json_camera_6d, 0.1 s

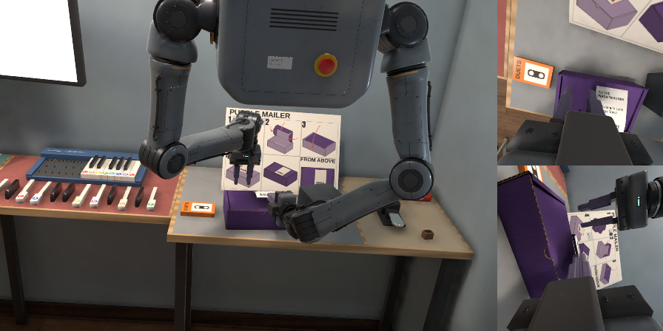R 74 98 1564, -32 -29 90, 6 -96 -29, 0. L -21 45 1629, -9 82 56, 99 3 12, 30. Base. Camera 835, 8 -91 -41
{"right": {"position": [0.074, 0.098, 1.564], "rotation": [-0.946, 0.039, -0.322, 0.058, -0.956, -0.288], "gripper": 0.000}, "left": {"position": [-0.021, 0.045, 1.629], "rotation": [-0.084, -0.568, 0.819, 0.992, 0.029, 0.122], "gripper": 0.030}, "base": [0.000, 0.000, 0.000]}

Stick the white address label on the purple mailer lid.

{"right": {"position": [0.073, 0.110, 1.569], "rotation": [-0.945, 0.031, -0.325, 0.057, -0.964, -0.258], "gripper": 0.000}, "left": {"position": [0.014, 0.050, 1.636], "rotation": [-0.084, -0.568, 0.819, 0.992, 0.029, 0.122], "gripper": 0.030}, "base": [0.000, 0.000, 0.000]}
